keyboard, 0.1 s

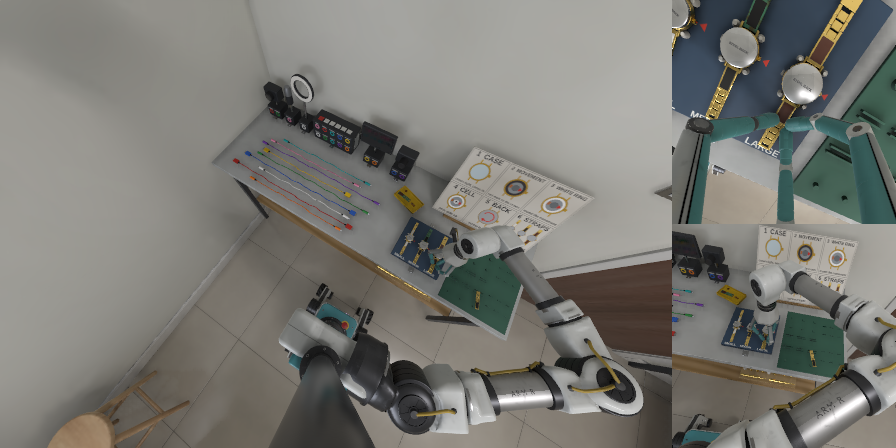R 406 920 179, -1 100 -2, 84 0 -54, 6, tips 0 -13 199, 4 6 197, -6 6 198. Base. Camera 951, -1 93 36, 100 1 0

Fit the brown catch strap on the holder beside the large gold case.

> x6 thumb 0 -4 1 index 4 3 2 middle -4 3 1
